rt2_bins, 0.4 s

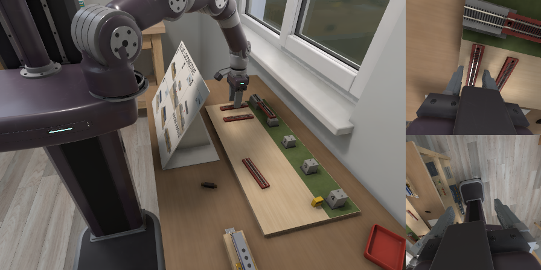R 341 -67 385, 0 0 -100, 0 -100 0, 94. L -237 596 44, 1 0 -100, 100 4 1, 46. Base. Camera 575 257 576, -75 19 -64, 24 97 1

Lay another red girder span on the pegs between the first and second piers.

0 128 128 128 128 128 128 0 128 128 117 128 128 128 131 128 128 128
